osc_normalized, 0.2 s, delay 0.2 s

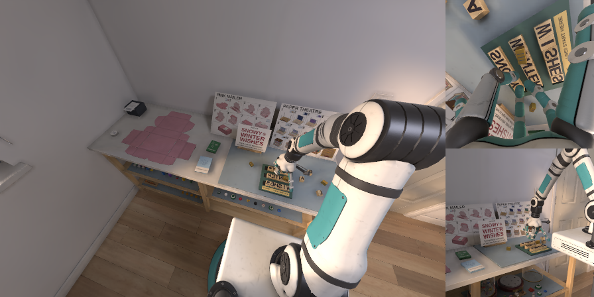R 523 18 83, 10 0 -100, -17 98 -2, 16, tips 0 -15 146, 112 -37 129, 9 13 146, -10 14 147, -112 -37 129. Base. Camera 14 210 828, 59 19 -78, 30 -95 0

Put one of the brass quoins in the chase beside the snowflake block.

[-0.058, -0.109, 0.009, 0.002, 0.074, -0.034, 0.56, 0.000, -0.032, 0.000, 0.000, 0.000, 0.000, 0.010, 0.017, 0.001, -0.014, 0.024, 0.003, 0.000, 0.000, 0.000, 0.000, 0.000, 0.000]
